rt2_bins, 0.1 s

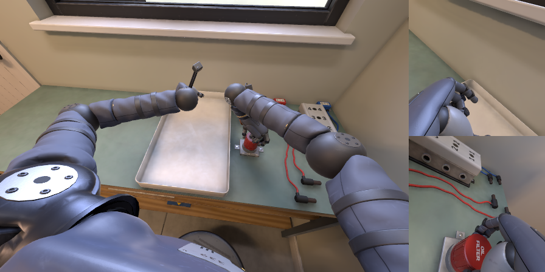R 558 24 73, 0 0 -100, -5 -100 0, 50, tips 14 14 124, 24 78 126, 6 78 125, -10 42 56, -22 42 51. L 620 328 170, 77 -14 -62, -18 -98 0, 40, tips 15 -9 125, 15 -84 125, 6 -44 74, -10 -40 66, -21 -40 59. Base. Head 26 51. Camera 119 34 577, 56 28 -78, 44 -90 0

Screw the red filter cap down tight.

0 128 128 128 128 128 129 162 127 118 131 129 133 129 128 133 130 128 128 128 128 128 128 128 128 128 128 128 128 151 128 128 128 128 128 128 128 128 128 128 128 128 128 128 128 128 128 128 128 128
